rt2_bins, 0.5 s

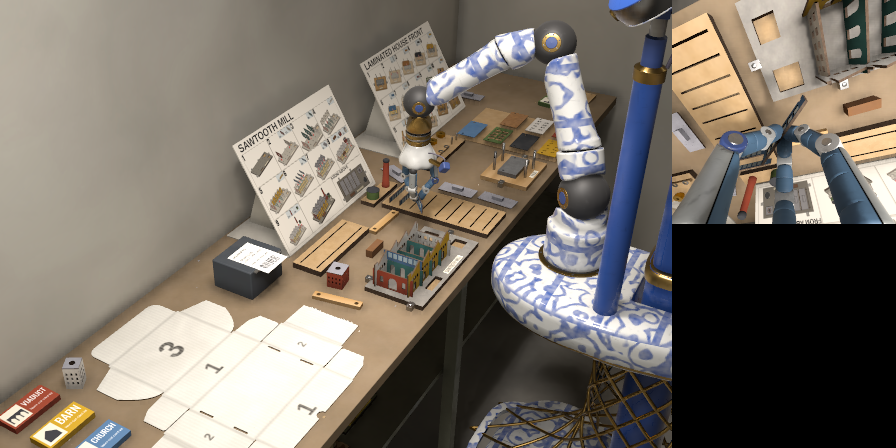R 459 20 93, 0 -3 -100, 75 66 -2, 0, tips 0 -10 146, 5 4 146, -6 4 146. Base. Camera -367 1712 1180, 45 -72 -53, -85 -53 -1

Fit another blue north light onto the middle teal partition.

0 102 184 137 127 131 199 254 128 128 128 128 128 128 128 128 128 128 128 128
